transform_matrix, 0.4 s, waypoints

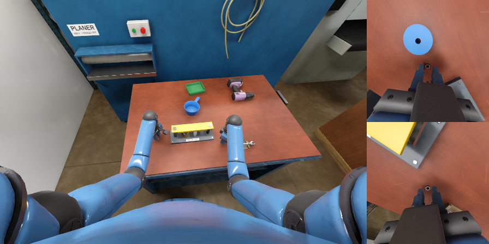R 514 -269 38, 0 0 -100, 78 -63 0, 23. L 544 178 37, 0 0 -100, 78 -62 0, 23. Base. Head 0 55. Camera 103 0 845, 57 0 -82, 0 -100 0
right matrix: 0.626 0.780 0.004 0.514 0.780 -0.626 -0.001 -0.269 0.001 0.004 -1.000 0.038; gripper: 0.023
left matrix: 0.623 0.782 0.001 0.544 0.782 -0.623 -0.004 0.178 -0.003 0.004 -1.000 0.037; gripper: 0.023
base: 0.000 0.000 0.000
head: -0.002 0.962

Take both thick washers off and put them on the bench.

right matrix: 0.656 0.755 0.010 0.518 0.755 -0.656 -0.002 -0.264 0.005 0.009 -1.000 0.124
left matrix: 0.658 0.753 -0.004 0.545 0.753 -0.658 0.004 0.172 0.000 -0.005 -1.000 0.124
